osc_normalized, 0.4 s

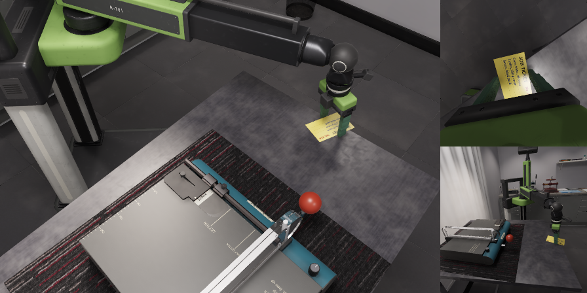R 799 -355 13, 12 5 -99, 41 -91 0, 76. Camera 439 -1163 909, 2 63 -77, 100 -4 -1

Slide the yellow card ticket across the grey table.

[-0.013, 0.014, 0.000, -0.001, 0.001, 0.411, -0.38]
